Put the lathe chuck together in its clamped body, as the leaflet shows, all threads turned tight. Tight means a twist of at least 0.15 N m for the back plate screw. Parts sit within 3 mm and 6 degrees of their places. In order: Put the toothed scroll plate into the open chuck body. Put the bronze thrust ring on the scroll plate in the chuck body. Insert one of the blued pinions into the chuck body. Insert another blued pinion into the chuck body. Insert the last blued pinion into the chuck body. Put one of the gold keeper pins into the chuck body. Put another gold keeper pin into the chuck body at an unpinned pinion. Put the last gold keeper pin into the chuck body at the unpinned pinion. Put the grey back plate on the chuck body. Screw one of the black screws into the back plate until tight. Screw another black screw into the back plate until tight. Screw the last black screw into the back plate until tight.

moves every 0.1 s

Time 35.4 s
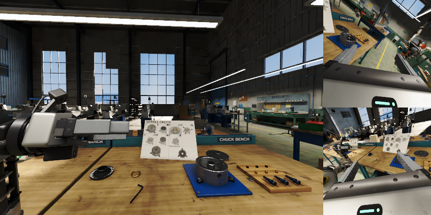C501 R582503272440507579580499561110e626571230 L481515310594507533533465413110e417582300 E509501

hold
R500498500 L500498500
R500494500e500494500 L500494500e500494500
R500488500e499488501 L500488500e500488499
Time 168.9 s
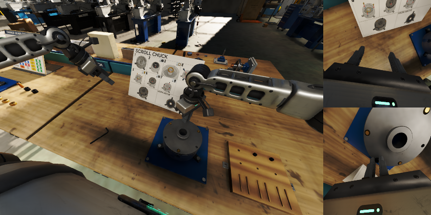C547 R525596323500600500417499445012e583535281 L436571368542586527554500416070e379526289 E519547

R500500500500526500500
R500500500500540500500
R500500500500550500500
R500500500499554500500
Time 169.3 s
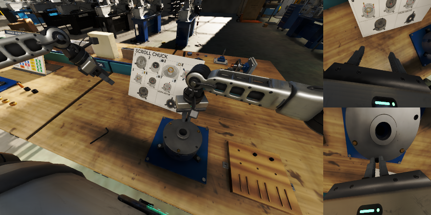C547 R525596323499600500400499506012e583536280 L436571368542586527554500416070e379526289 E519547

R500500500499554500500
R500500500500555500500e500507499
R500500500500555499500
R500500500499555499500
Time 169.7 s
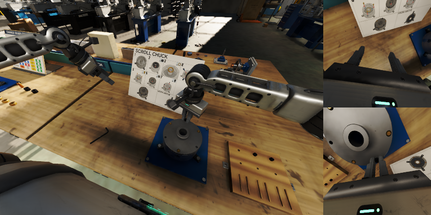C547 R525596323500600500437500578012e583539280 L436571368542586527554500416070e379526289 E519547

R500500500500555500500
R500500500500555500500
R500500500500555500500
R500500500500555500500
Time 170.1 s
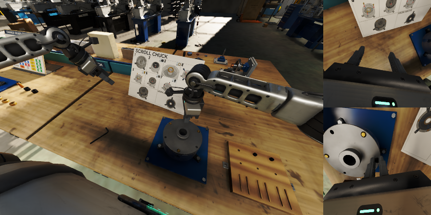C547 R525596323500600500516500599012e583541280 L436571368542586527554500416070e379526289 E519547

R500500500500555500500
R500499500499555500500
R500499500499555500500
R500499500500555499500
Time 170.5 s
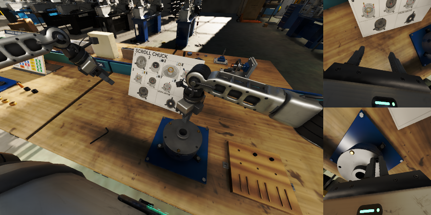C547 R525596323499600500584501555012e583543279 L436571368542586527554500416070e379526289 E519547

R500499500500555499500
R500499500500555500500
R500499500500555500500
R500499500499555500500e498510498
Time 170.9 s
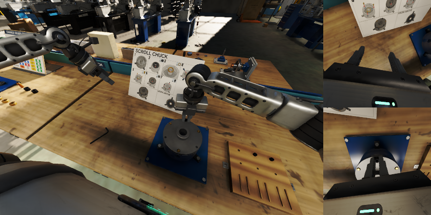C547 R525596323500600500597500474012e582545279 L436571368542586527554500416070e379525289 E519547

R500499500499555500500
R500499500500555500500
R500499500500555499500
R500499500500555499500
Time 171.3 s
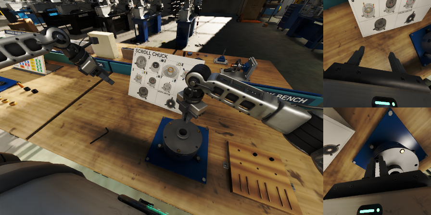C547 R525596323500600500546500411012e581549278 L436571368542586527554500416070e379526289 E519547

R500499500500554500500
R500499500500548500500
R500499500500540500500
R500499500500524500500
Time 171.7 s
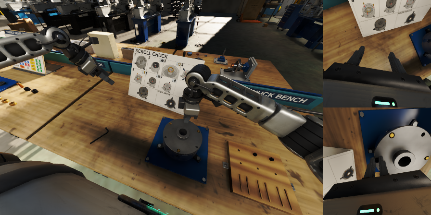C547 R525596323500600500481500402012e580553278 L436571368542586527554500416070e379526289 E519547

R500499500500509500500
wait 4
R500498500
hold
hold
R500498500500500500510
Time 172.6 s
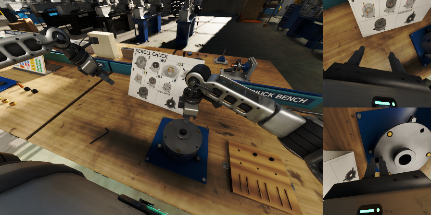C547 R525596323500600500478500402012e580553277 L436571368542586527554500416070e379525289 E519547

hold
hold
hold
R500501500499491500500
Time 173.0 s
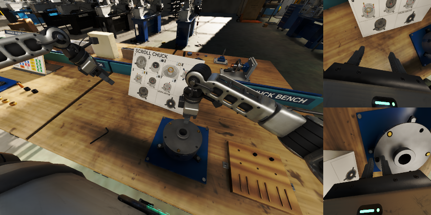C547 R525595323500600500478500403022e580553278 L436571368542586527554500416070e379526289 E519547

R500501500500470500500
R500500500500453500500
R500499500500446500500
R500500500500445501500
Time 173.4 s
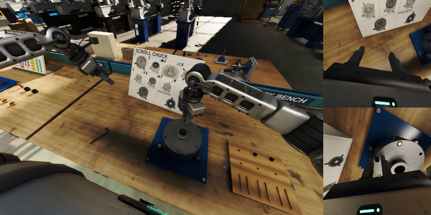C547 R525595323500600499538500408022e581550279 L436571368542586527554500416070e379526289 E519547

R500500500500445501500
R500500500501445500500
R500500500501445500500
R500500499500445500500
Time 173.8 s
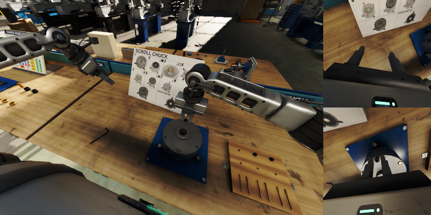C547 R525595323500600500594500466022e582546279 L436571368542586527554500416070e379526289 E519547

R500500500500445500500
R500500500500445501500
R500500500500446501500
R500500500500446500500
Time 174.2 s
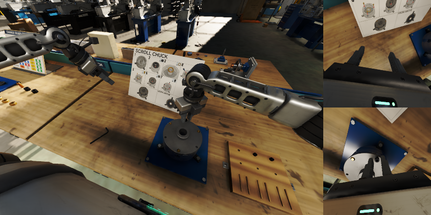C547 R525595323500600499588501547022e583543279 L436571368542586527554500416070e379526289 E519547

R500499500501445500500
R500500500501445501500
R500500500500445501500
R500500500500445500500
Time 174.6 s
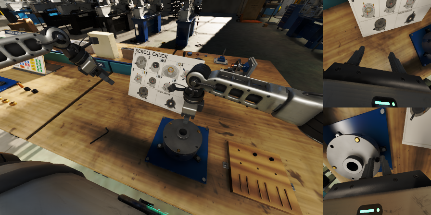C547 R525595323499600500525500597022e583540280 L436571368542586527554500416070e379526289 E519547

R500500500500445500500
R500500500500445500500
R500500500500445500500
R500500500500445500500
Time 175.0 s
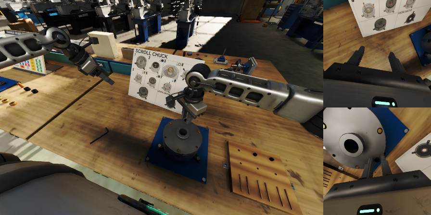C547 R525595323500600499444500583022e583538280 L436571368542586527554500416070e379526289 E519547

R500500500501446501500
R500500500501446501500
R500500500500445500500
R500500500500445500500
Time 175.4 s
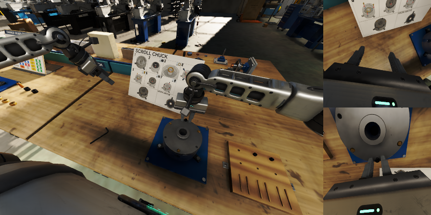C547 R525595323499600500401500515022e583537280 L436571368542586527554500416070e379526289 E519547

R500500500500445500500
R500500500500451500500
R500500500500466500500
R500500500500481500500
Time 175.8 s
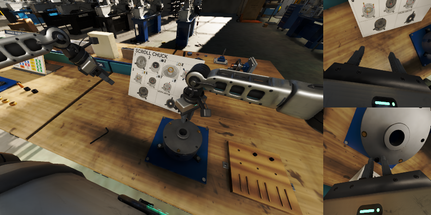C547 R525595323500600499414499448022e583535281 L436571368542586527554500416070e379526289 E519547

R500500500500492500500
hold
hold
R500499500500500500478
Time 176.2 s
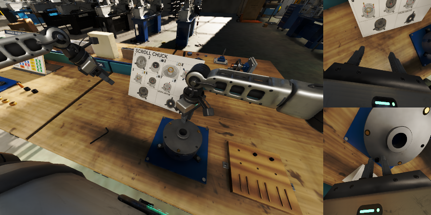C547 R525595323500600499418499442022e583535281 L436571368542586527554500416070e379526289 E519547

hold
hold
hold
R500500500500506500500
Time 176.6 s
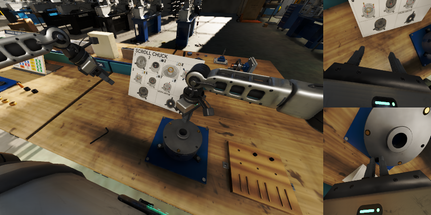C547 R525595323500600499418499443012e583535281 L436571368542586527554500416070e379526289 E519547

R500500500500519500500
R500500500500533500500
R500500500500545500500
R500500500500552500500
